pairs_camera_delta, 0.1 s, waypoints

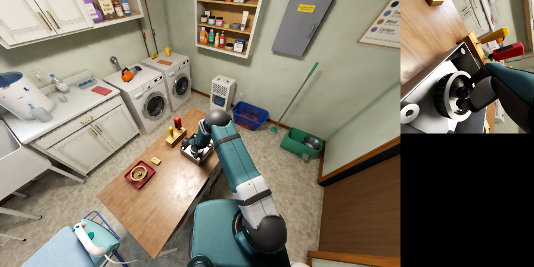R -29 106 1046, 28 43 86, -74 -47 48, 20, tips 15 22 124, 15 72 126, 6 43 73. Base. Camera 955, 0 -63 -78

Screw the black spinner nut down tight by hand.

position x=+0 y=+2 z=+1 rotation rx=+7.6 ry=-2.3 rz=-11.7 thumb thumb_x=+0 thumb_y=+1 thumb_z=+0 index index_x=+0 index_y=-1 index_z=+0 middle middle_x=+0 middle_y=+0 middle_z=+1 | base forward=+0 left=+0 turn_left=+0.0
